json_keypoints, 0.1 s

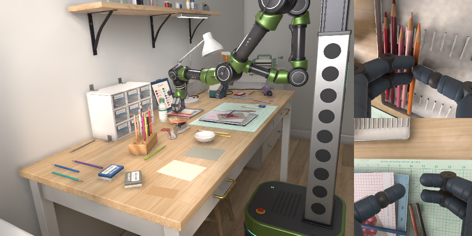R 461 -43 817, 38 18 -91, 12 -98 -15, 17, tips 0 -18 129, 12 17 130, -12 16 130. L 645 113 752, 0 36 -93, 1 -93 -36, 0, tips 0 8 129, 12 -7 131, -12 -7 131. Base. Camera -187 1455 1188, 51 -81 -28, -86 -51 -6
{"right": {"points": [414.9, -64.6, 926.0, 458.5, -24.6, 820.0, 462.9, -61.2, 814.6], "thumb": [0.0, -17.8, 128.8], "index": [11.5, 16.7, 130.1], "middle": [-11.5, 16.3, 130.4]}, "left": {"points": [644.8, 70.2, 863.8, 645.1, 103.9, 748.2, 644.9, 122.5, 755.3], "thumb": [0.0, 8.0, 129.2], "index": [11.5, -7.1, 130.9], "middle": [-11.5, -7.1, 130.7]}, "base": [0.0, 0.0, 0.000]}

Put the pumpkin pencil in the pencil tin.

{"right": {"points": [414.9, -64.3, 926.0, 458.6, -24.4, 819.9, 463.0, -61.0, 814.5], "thumb": [0.0, -18.0, 128.9], "index": [11.5, 15.8, 129.4], "middle": [-11.5, 15.5, 129.7]}, "left": {"points": [644.6, 70.3, 860.2, 645.1, 103.9, 744.5, 644.9, 122.6, 751.7], "thumb": [0.0, -4.6, 120.5], "index": [11.5, 4.2, 123.9], "middle": [-11.5, 3.7, 124.2]}, "base": [-0.2, 0.2, 0.000]}
